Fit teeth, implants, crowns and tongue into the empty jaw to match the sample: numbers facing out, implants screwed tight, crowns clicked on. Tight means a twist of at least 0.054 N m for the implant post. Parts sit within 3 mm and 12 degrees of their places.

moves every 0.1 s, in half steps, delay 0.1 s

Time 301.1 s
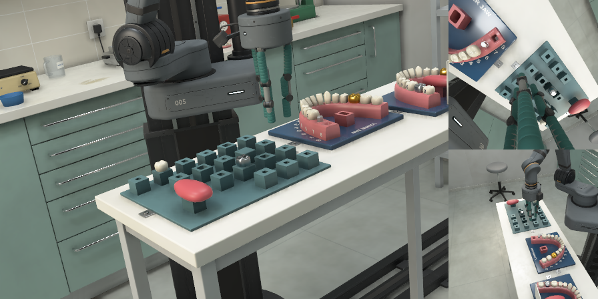C518 R517577532501600501556500417032e473470554

R460500449498534500503
R461502451498536500500
R461502451500536500500
R460504449500534500500
R463504450498534500500
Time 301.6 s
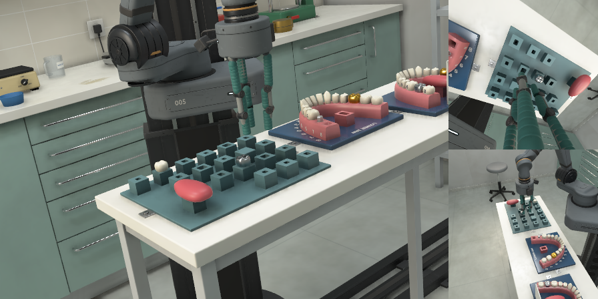C518 R506577518501600501526500403035e469471550

R467508458498530502500
R474512468498524502500
R487514481498514500500
R496516494
R500512502
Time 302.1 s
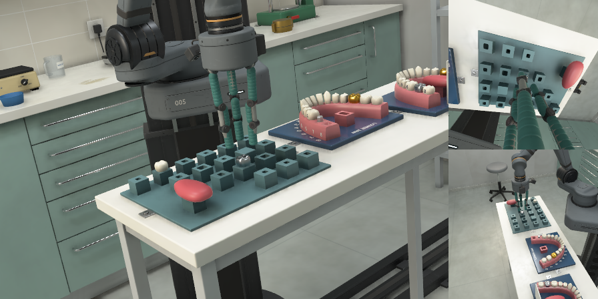C518 R499581510500600500504500400035e467473545

R500506502
R500502500
hold
hold
R500520498
R498536498
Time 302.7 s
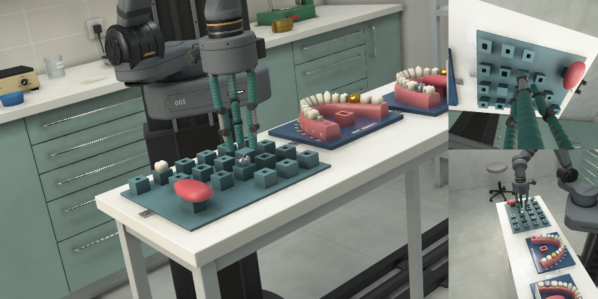C518 R499582510500600500505500400035e467473545

R498536498
R500526498
R500514500
hold
hold
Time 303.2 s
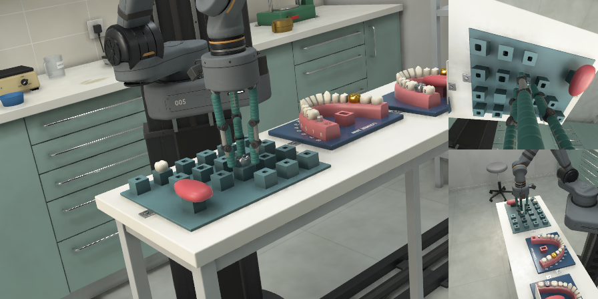C518 R499589509500600500505500400035e470475542

R500498500500500500486
hold
R500500500
hold
hold
